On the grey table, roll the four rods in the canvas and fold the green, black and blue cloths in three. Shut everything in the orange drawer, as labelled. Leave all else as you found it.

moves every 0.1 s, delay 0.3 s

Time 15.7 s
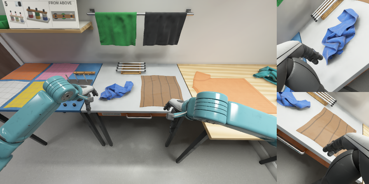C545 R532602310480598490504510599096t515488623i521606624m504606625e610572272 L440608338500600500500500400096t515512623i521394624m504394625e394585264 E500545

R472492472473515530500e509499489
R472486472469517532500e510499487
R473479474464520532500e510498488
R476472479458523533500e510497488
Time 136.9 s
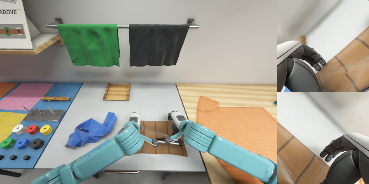C545 R543626314500599512501488599072t515502624i521588626m504588625e607592250 L498625313500599513499513401063t515492624i521413625m504415625e434608255 E500545

Rt500501500m500501500
hold
Rt500502500
Rt500502500
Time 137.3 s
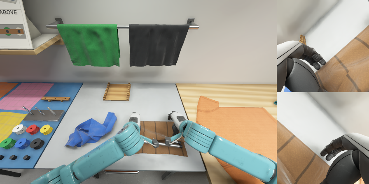C545 R543626313500599511502489599078t515498624i521592626m504592625e608592251 L498625312500599512499512401068t515494624i521412625m504411625e435608255 E500545

Rt500502500
hold
hold
R500496500 L500496500
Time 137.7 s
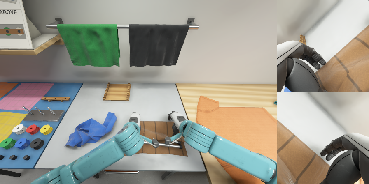C545 R543626313500599511502489599076t515500624i521592626m504592625e608591251 L498626312500599512499512401068t515495624i521411625m504411625e435608255 E500545

R500493500 L500493500
R500491500 L500492500e501498506
R500491500 L499492500
R500491501 L498491501
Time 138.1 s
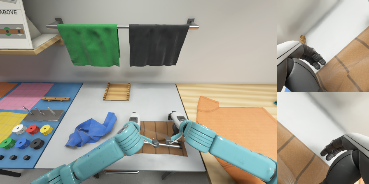C545 R543625313500599511502489599076t515501624i521592626m504592625e608591251 L498624312500599512499512401068t515495624i521411625m504411625e435608255 E500545

R501491502 L497491502
R503491505 L494491506
R506491508 L490490509
R509489512 L485490513
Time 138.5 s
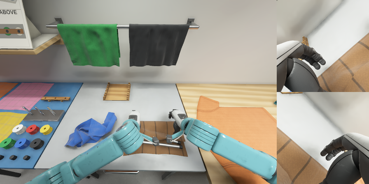C545 R543621313500599511502489599075t515501624i521592626m504592625e608591252 L497621312500599512499512401068t515495624i521411625m504411625e435607257 E500545

R511489515 L481489516
R512489517501500500500 L479489518
R513488517 L478489519
R513488517 L478488520
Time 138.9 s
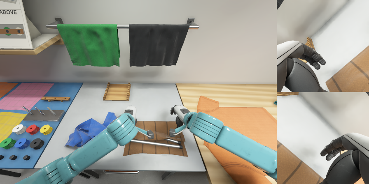C545 R546616317500599511501489599076t515501624i521592626m504592625e609588254 L492616317500599512499512401068t515495624i521411625m504411625e433606260 E500545

R513489518 L477489519e484491510
R512489517501499500500 L477489519
R512489516 L479489518
R508493510 L488493511
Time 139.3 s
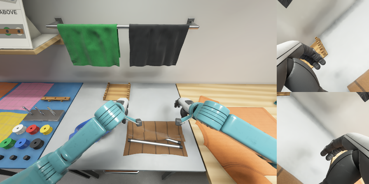C545 R552611325500599512501488599076t515501624i521592626m504592625e612584257 L483611325500599512499512401068t515495624i521411625m504411625e428603263 E500545

L496498504
R500499500
hold
R499500499t500503500i500498500m500497500 Lt500497500i500502500m500503500
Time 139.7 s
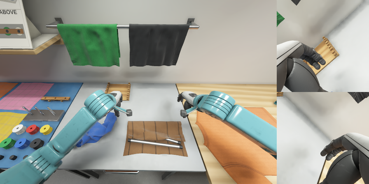C545 R556608330500599512500488599076t515501624i521592626m504592625e613581258 L476608331500599512499512401068t515495624i521411625m504411625e422600266 E500545

R498502497t500508500i500493500m500492500 L503502497t500491500i500508500m500508500
R497504495499500500500t500512500i500489500m500488500 L506504494499500500500t500488500i500512500m500512500
R497504494t500512500i500489500m500488500 L508504493t500488500i500512500m500512500
R496504494499500500500t500511500i500489500m500488500 L508504494499500500500t500490500i500512500m500512500
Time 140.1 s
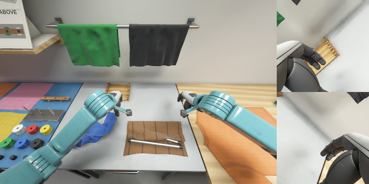C545 R555608330500599512501488599073t515503624i521591626m504590625e613581258 L476608331500599512499512401066t515493624i521412625m504413625e422600266 E500545

R496504493499500500500t500510500i500488500m500488500 L508504493499500500500t500491500i500512500m500512500
R496504493498500500500t500509500i500487500m500488500 L508504493499500500500t500491500i500513500m500512500
R496504493t500509500i500487500m500488500 L508504494499500500500t500490500i500511500m500511500
R496505494t500510500i500493500m500493500 L507504494t500490500i500506500m500505500
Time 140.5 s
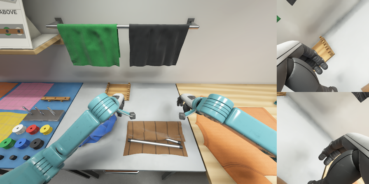C545 R554609327500599511501489599044t516517624i521577626m504575625e613582258 L479610328500599510499510401037t515480624i521428626m504428625e424601266 E500545

R497505494499500500500t500511500i500493500m500495500 L507504493499500500500t500496500i500503500m500504500
R497504494t500501499i500496499m500498499 L508504493t500496500
R496503494499500500500t500504498i500493498m500496499e500499500 L508504494498500500500t500498499i500503499m500502499
R496503493499500500500t499503500i500499500m500498500 L507504494t500498500i500501500m500501500
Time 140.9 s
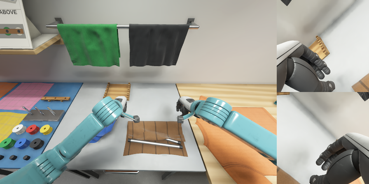C545 R552611324500600509501491600020t516528625i521563626m504563625e612583257 L482611325500600509499509400014t516468625i521440626m504439625e427602265 E500545

R497504493499500500500t500504500i500498500m500499500 L508504493499500500500
R496504494498500500500t500506499i500497499 L508504493i500499500m500499500
R496504494t500500501i500501500 L507504494499500500500
R496504494t500501500i500501500 L507504494
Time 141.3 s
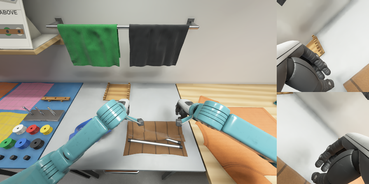C545 R551613322500600508501492600011t515533624i521558625m504559625e612584257 L485613322500600507499507400010t516466624i521441625m504441625e429603264 E500545

R496504493499500500500t500503499i500499500m500498500 L508504493499500500500
R496504493t500499500i500501500m500500501 L508504493499500500500
R497504494499500500500t500498501i500502501 L507504494499500500500
R497504494m500501500 L507504494499500500500
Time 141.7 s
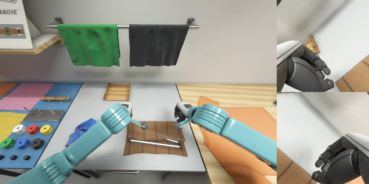C545 R549615319500600506501494600009t515535624i521558625m504559625e611585256 L489615319500600506499506400011t516466625i521441625m504440625e431604263 E500545

R496504493498501500500 L508504494499500500500
R496504493 L508503493499500500500
R496504494499500500500 L508504493499500500500
R497504494 L507504494499500500500
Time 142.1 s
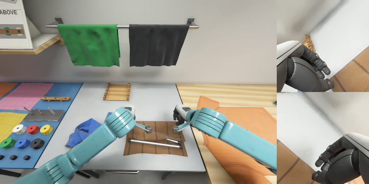C545 R547617316500600505501495600010t515534625i521560626m504559625e611586255 L492617316500600505499505400011t516466625i521441625m504440625e434605262 E500545

R498506495499500500500 L504505496499500500500
R499507497 L502507498
R500508499 L501508499
R500508499 L500508499
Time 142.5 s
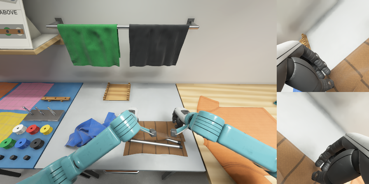C545 R546618313500600503501497600011t515534625i521560626m504560625e610588255 L495618314500600503499503400011t516466625i521441625m504440625e436606260 E500545

R500508499 L500508498e495501499
R500507500 L500508499
R500506502 L500506502
R500504504 L500504504
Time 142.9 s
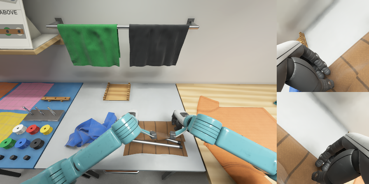C545 R546622312500600502501498600011t515534625i521560626m504560625e609589253 L495622313500600503499503400011t516466625i521441625m504440625e436606259 E500545

R500502506 L500502506
R500501508 L500502509t499500500
R500501509 L500502510
R500501510 L499502509
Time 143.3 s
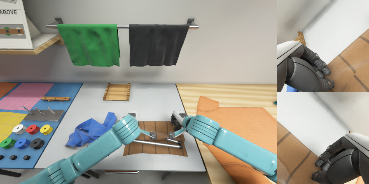C545 R546624314500600503501497600010t515534625i521559626m504560625e609589253 L495624314500600503499503400010t516466625i521442625m504440625e435606259 E500545

R500500510 L499502509i500499501
R500500509 L500502510t500499500
R500500509 L500502510t500499499
R500500510 L499502510
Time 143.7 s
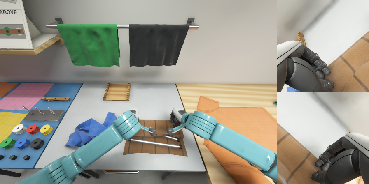C545 R546624317500600502501498600010t515534625i521559626m504559625e608589255 L495624318500600503499503400011t515466625i521441625m504440625e435606261 E500545

R500501510i500501500 L499503510i500500499
R501501509 L500502509
R501501509t500501500 L500502509t500500501
R500501509 L500501509t500499500i500501500
